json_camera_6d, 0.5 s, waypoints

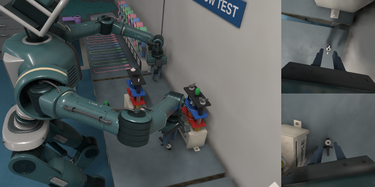R 120 195 1010, -3 82 58, -73 37 -57, 36. L 90 -116 1444, -3 81 58, 98 -9 18, 31. Base. Camera 790, 3 -81 -58
{"right": {"position": [0.120, 0.195, 1.010], "rotation": [0.679, 0.442, -0.587, -0.734, 0.374, -0.567], "gripper": 0.036}, "left": {"position": [0.090, -0.116, 1.444], "rotation": [-0.197, -0.573, 0.796, 0.980, -0.090, 0.177], "gripper": 0.031}, "base": [0.000, 0.000, 0.000]}

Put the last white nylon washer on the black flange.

{"right": {"position": [0.119, 0.218, 1.028], "rotation": [0.672, 0.445, -0.592, -0.740, 0.371, -0.561], "gripper": 0.036}, "left": {"position": [0.090, -0.116, 1.444], "rotation": [-0.197, -0.573, 0.796, 0.980, -0.090, 0.177], "gripper": 0.031}, "base": [0.000, 0.000, 0.000]}
